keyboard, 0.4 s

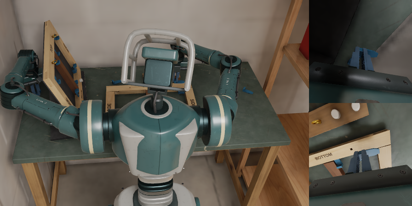R 146 1079 1370, 0 100 0, 100 0 4, 8. L -516 1077 1228, 0 100 0, -88 0 -47, 8. Base. Camera 1149, 3 67 74, 100 -4 0

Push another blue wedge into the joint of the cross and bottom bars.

R> x8 L> x8 B -78 -14 1.6
